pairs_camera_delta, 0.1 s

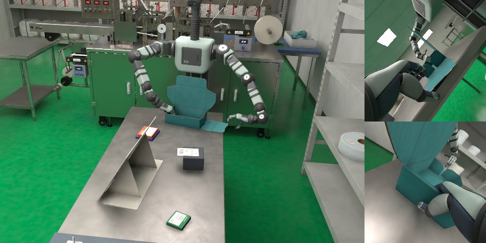R -84 -40 2343, 16 72 67, 96 5 -29, 3, tips 17 34 102, 18 50 104, 4 49 103, -11 49 101. L 330 16 2189, -59 61 54, 72 69 0, 55, tips 12 -5 105, 18 -73 106, 3 -73 106, -11 -73 102. Base. Camera 1814, 3 -90 -44

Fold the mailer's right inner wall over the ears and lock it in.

R: position x=-3 y=+3 z=+6 rotation rx=-1.7 ry=+3.0 rz=-5.2 grip=-2 thumb thumb_x=+1 thumb_y=+27 thumb_z=-15 index index_x=-1 index_y=-18 index_z=-8 middle middle_x=+0 middle_y=-6 middle_z=-3 ring ring_x=+0 ring_y=-1 ring_z=+0 | L: position x=+2 y=+12 z=+4 rotation rx=+0.0 ry=+0.1 rz=-0.1 grip=+1 thumb thumb_x=+0 thumb_y=+0 thumb_z=+0 index index_x=+0 index_y=+0 index_z=+0 middle middle_x=+0 middle_y=+0 middle_z=+0 ring ring_x=+0 ring_y=+0 ring_z=+0 | base forward=+0 left=+0 turn_left=+0.0
